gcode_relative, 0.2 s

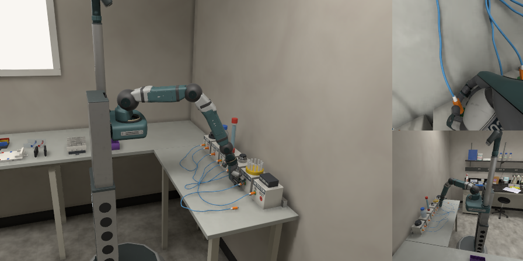R 638 -278 42, 50 -67 -55, -3 62 -78, 1, tips 18 35 106, 19 57 107, 6 45 63. Camera -188 -1581 897, 35 87 -34, 93 -36 4

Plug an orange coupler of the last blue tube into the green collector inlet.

G91 G1 X1.9 Y1.3 Z1.1 A0.2 B0.3 C0.4 S0.0
